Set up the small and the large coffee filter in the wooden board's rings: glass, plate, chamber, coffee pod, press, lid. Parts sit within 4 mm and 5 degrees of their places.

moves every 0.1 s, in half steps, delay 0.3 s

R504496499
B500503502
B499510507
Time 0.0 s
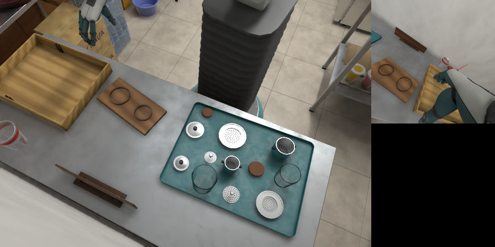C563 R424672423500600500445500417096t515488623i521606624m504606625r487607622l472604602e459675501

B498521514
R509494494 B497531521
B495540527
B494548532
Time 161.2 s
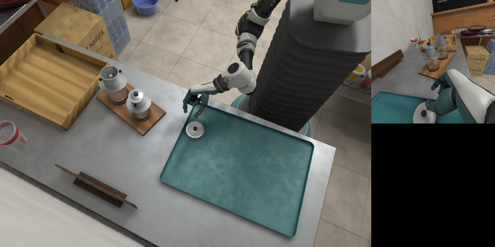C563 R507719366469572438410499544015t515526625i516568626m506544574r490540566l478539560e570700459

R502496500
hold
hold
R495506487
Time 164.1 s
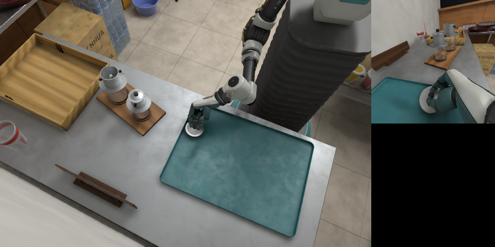C563 R507726359472573438409500541004t515533624i516559626m506544569r490540561l479539555e571701453

R442418534500522500500t501509498i501492498m500500498r500501499l500501499
R438420537500524500500t501508498i501493498l500501499
R435424540500526500500t501507498r500501499l500501499
R433428540500528502500t501508498
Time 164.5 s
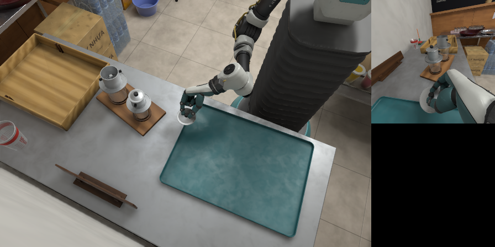C563 R495708366463573442416500554004t515533624i516560626m506544566r490541559l479540553e559696454

R431432542502528502500t501509497i501491497m500500499r500501499l500501499
R429436543502528500500t501511497i501490497m500501498r499501498
R427440543500528500500t501507498i501493498
R426444546500530500500m500500499
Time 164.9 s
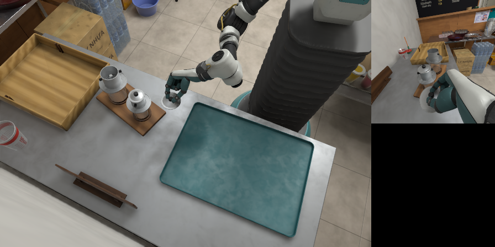C563 R480694375452573451428500569004t515533624i516559626m506544565r490542558l478541552e543686454

R422448546500530500500m500499501r500500501
R420452547500532500500
R418458549502532502500
R418466549502532502500t501508498
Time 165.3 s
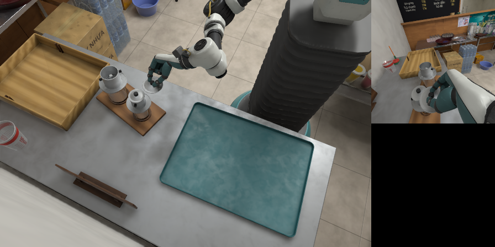C563 R463684385444573461443500582004t515533624i516560626m506544564r490542557l478542552e529673456

R422480546500530500500t501507498
R431494541500528500500t501508498
R447508533500522502500t501509497i501491497r500501499
R467522521500514502500t501511497i501490497m500501499
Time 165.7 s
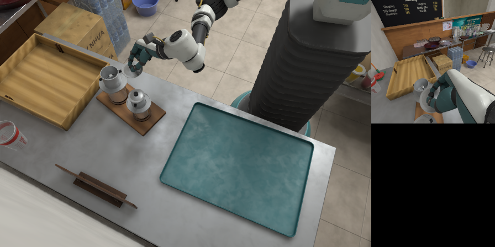C563 R446679395437573475463500593004t515533624i516560626m506544564r490542558l478542552e523665452

R486524511t501512496i502488496l500500499
R497512505500502500500t501508498i501493498r500500499
Rt501507498l501500500
Rm500499501r500500501
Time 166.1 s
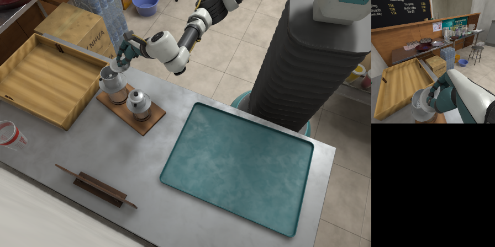C563 R440682399434573480471500596004t515534624i516559626m507545564r490543557l478542552e524666448

hold
R500496498l500499501
R485496495
R470498492
R459504490
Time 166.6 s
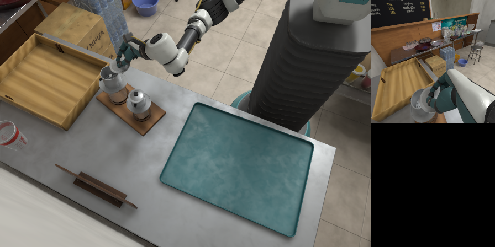C563 R439683399434573481471499596004t515533624i516560626m507544564r490543557l479542552e524666447

R457508488
R467514490t501508498i501492498
R483514495t501510497i502490497r500500499l501501499
R494512499t501508498i502491497m500501499
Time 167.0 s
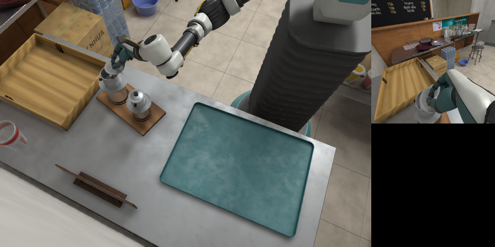C563 R432684397435573481471500596004t515533624i516560626m507544564r490543558l478541552e525666438

R500506502t501507498i501493498
Rm500500501
R504502501r500500501l500499501
R502504502
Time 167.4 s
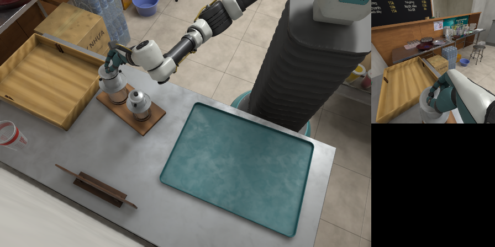C563 R428687396435573481471499596004t515533624i516559626m507545564r490543557l479542552e527666434

R502508502
hold
R504500501
hold
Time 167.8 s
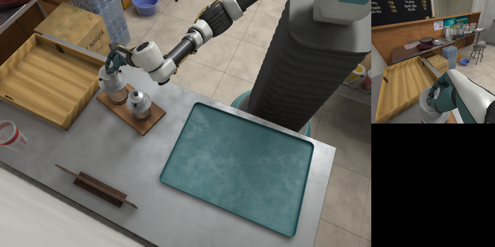C563 R428689396434573481471499596004t515533624i516560626m507544565r490542558l478541552e527667434

hold
hold
hold
R503496504
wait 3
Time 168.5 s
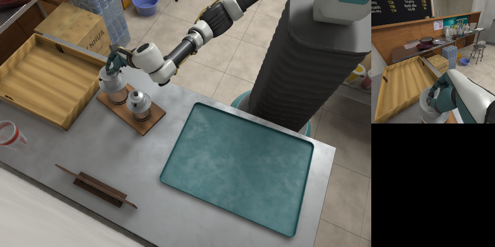C563 R428690396434573481471499596004t516533624i516560626m507544565r490542558l478541552e527667434

Rt500503499i500496499
Rt499500500i500499500
Rt500498500i500502500
Rt500496500i500504500
Rt500492500i499509500m500500502r500500502l500500502
Rt500494500i499507500m500501503r500500503l500499504
Rt500497500m500499507r500498506
Ri500500499l500500503
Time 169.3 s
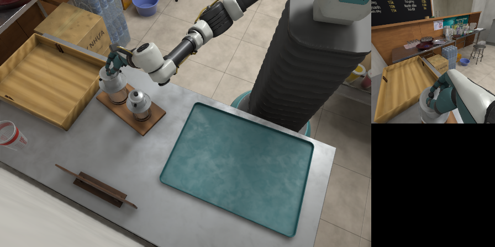C563 R428690396435573481471499596014t515527624i515567626m507544566r490542559l478541554e527667434

Rl500500502
Rm499500502r500500502
Rr500500502l501500501
Rm500500502l501500501
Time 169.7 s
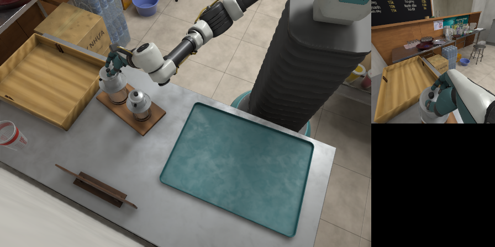C563 R428690396434573481471499596015t515525624i515568625m506543573r490541565l478540558e527667434

Rm500500501
Rl500499501
hold
R505492503t500494500i500507500
R513474505t500484500i500516500
R526452509
R537430513
R542418516
R540418514
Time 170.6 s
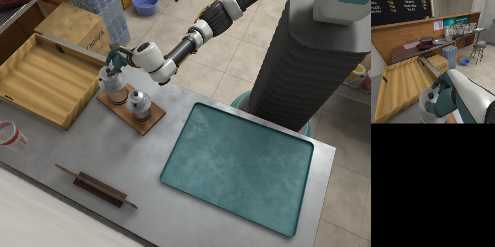C563 R430687397434573481471500596031t515515625i515579625m506543574r490540566l478539559e526666438

R535426513
R527440511
R520452508
R513472504
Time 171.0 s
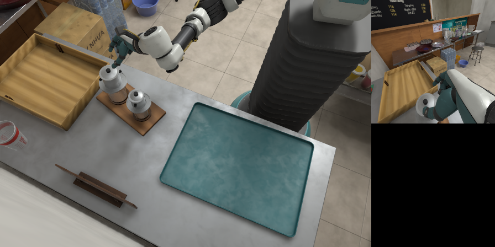C563 R437672399434573481471500596039t515509624i515584625m506543574r490540566l478539559e521661447

hold
hold
hold
hold
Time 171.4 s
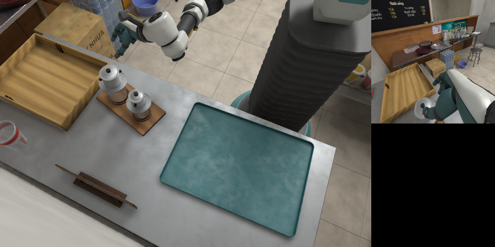C563 R440665401434573481471500596039t515509624i515584625m506543574r490540566l478539559e519657450

hold
hold
hold
hold
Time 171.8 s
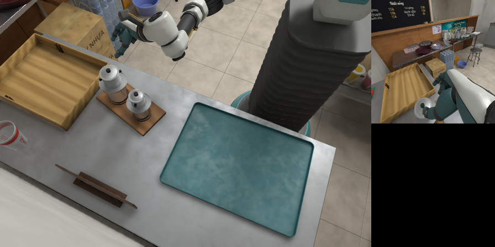C563 R440665400434573481471500596039t515509624i515584625m506543574r490540566l478539559e519657450

hold
hold
hold
